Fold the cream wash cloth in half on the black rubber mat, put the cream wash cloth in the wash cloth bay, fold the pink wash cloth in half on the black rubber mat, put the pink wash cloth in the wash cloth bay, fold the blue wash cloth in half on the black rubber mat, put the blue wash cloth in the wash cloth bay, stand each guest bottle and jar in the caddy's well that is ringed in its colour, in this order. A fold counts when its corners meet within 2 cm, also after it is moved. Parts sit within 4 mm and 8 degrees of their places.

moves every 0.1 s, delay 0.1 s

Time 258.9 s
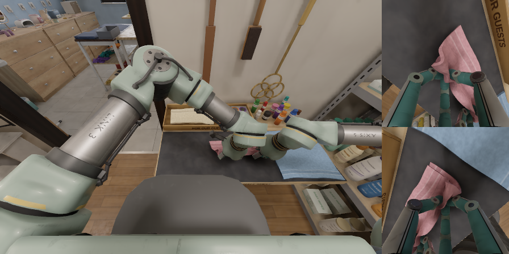C548 R575621323500596528500528404002t500488646i506504644m493504644e636544278 L540621322500596528500472596004t500512643i508495642m493495642e480531319 E500549

R498479509 L498480510
R498479511 L498479511
R498478513 L498477512
R498477514 L498477514
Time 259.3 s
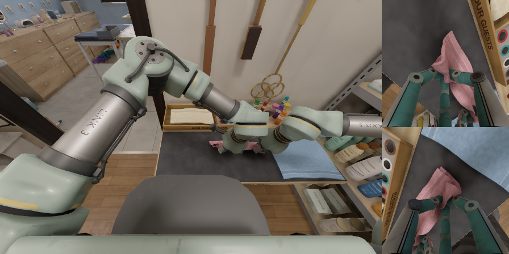C548 R575615326500596528500528404002t500488646i506504644m493504644e635540279 L540615326500596528500472596004t500512643i508495642m493495642e477527319 E500549

R497476515 L497476515
R497476517 L496476517
R496476518 L496476518
R495476519 L495477518
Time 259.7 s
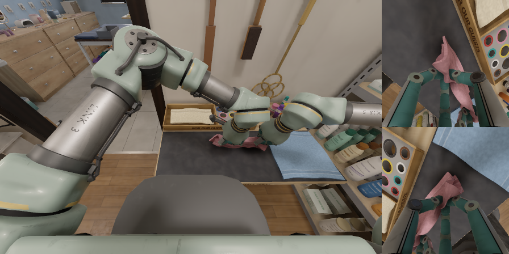C548 R574608331500596528500528404002t500488646i506504644m493504644e633537280 L539608331500596528500472596004t500512643i508495642m493495642e475523319 E500549

R494477518 L494478519
R492479518 L491479518
R489480518 L489480517
R485481517 L485480517501500500500
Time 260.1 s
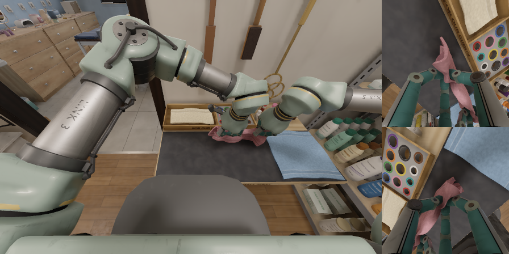C548 R572601337500596528500528404002t500488646i506504644m493504644e631533284 L538601337500596528500472596004t500512643i508495642m493495642e471520319 E500549

R482480517501500500500e483485519 L482480517
R478481517502500500500 L478481517502500500500
R475482518 L475482517502500500500
R473484517502500500500 L473484517502500500500
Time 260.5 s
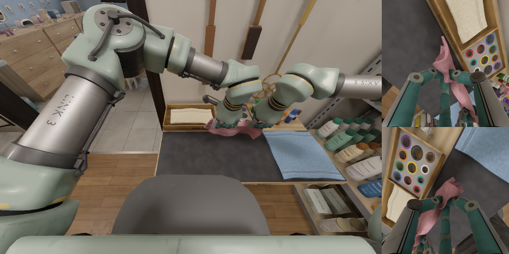C548 R566596343500596529500529404002t500488646i506504644m493504644e625529290 L532596343500596529500471596004t500512643i508495642m493495642e465516319 E500549

R472485518502500500500 L472486518502500500500
R472488518502500500500 L472489518
R472491518502500500500 L472490518502500500500
R473493518 L472492518
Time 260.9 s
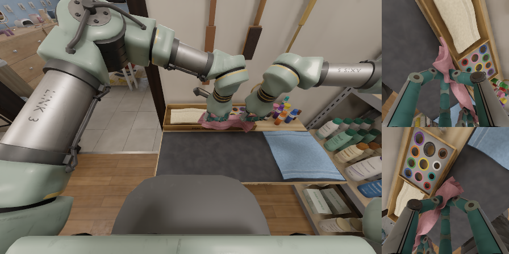C548 R558592349500595530500530405002t500488646i506504644m493504644e618526297 L523592349500595531500469595004t500512643i508495642m493495642e457514319 E500549

R473494517 L472493517
R473494517501500500500 L472495517
R472494517 L472495517
R472495517 L472495517
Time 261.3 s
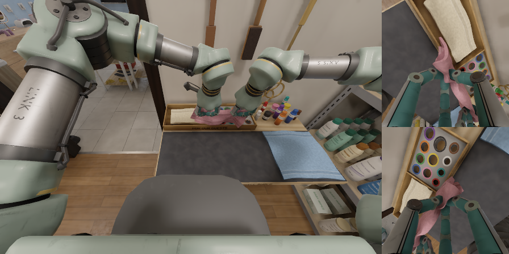C548 R550591355500595531500531405002t500488646i506504644m493504644e611525303 L515591355500595531500469595004t500512643i508495642m493495642e450513320 E500549

R472495517501500500500 L472496517501500500500
R473496516 L472496517
R473496517 L473497516
R474497517501500500500 L474497516
